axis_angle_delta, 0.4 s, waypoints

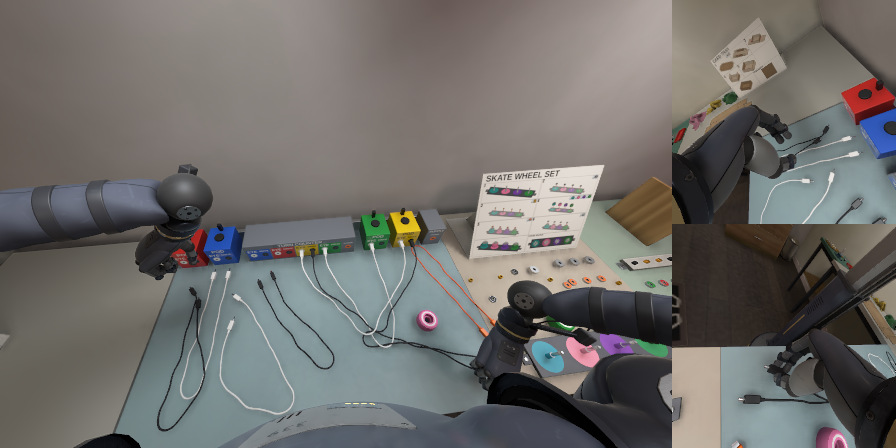R 154 -377 44, -3 -4 -100, -81 58 0, 6, tips 15 36 124, 25 57 126, 6 57 125, -10 40 63, -21 40 57. L 420 300 244, 5 1 -100, 17 -99 0, 24, tips 15 -27 124, 23 -66 125, 6 -67 125, -10 -40 66, -21 -39 60. Base. Head -7 50. Camera 126 -9 680, 64 -8 -77, -12 -99 0

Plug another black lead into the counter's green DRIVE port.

right position: 0.1 0.0 0.2; rotation: 0.23 0.97 0.04 0.1; gripper: 0.0; thumb: 0.2 1.8 -0.6; index: -0.2 -1.0 -0.4; middle: -0.1 -0.8 -0.4; ring: 0.0 0.1 -0.5; little: 0.0 0.1 -0.3
left position: 0.0 0.0 0.0; gripper: 2.5; thumb: 0.0 0.0 0.0; index: 0.0 0.0 0.0; middle: 0.0 0.0 0.0; ring: -0.1 0.0 0.0; little: 0.0 0.1 0.0
